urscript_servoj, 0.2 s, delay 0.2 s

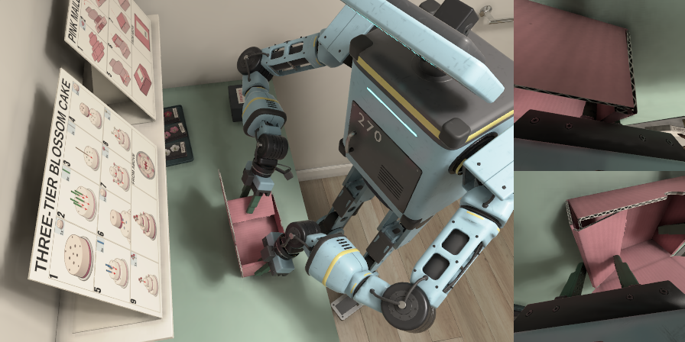R joints 51 48 -76 124 27 -72 90, 397 -159 70, 50 16 -85, 14 95 26, 51. L joints 69 22 -99 98 26 -65 78, 464 27 26, 55 -16 -82, 28 96 0, 9. Torso joints 519. Base. Camera 687 412 1184, -28 -49 -83, -87 50 0
servoj([0.8935, 0.8315, -1.3277, 2.1632, 0.4653, -1.2505, 1.5691]) # right
rq_move(138) # right
servoj([1.2045, 0.3760, -1.7290, 1.7059, 0.4455, -1.1306, 1.3651]) # left
rq_move(234) # left
set_torso([0.519])
set_base([0.000, 0.000, 0.0000])

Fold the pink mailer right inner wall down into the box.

servoj([0.9368, 0.6507, -1.4139, 2.0535, 0.3474, -1.5609, 1.6411]) # right
servoj([1.1883, 0.3736, -1.7342, 1.7005, 0.4032, -1.1210, 1.3887]) # left
rq_move(255) # left
set_base([0.000, 0.000, -0.0003])
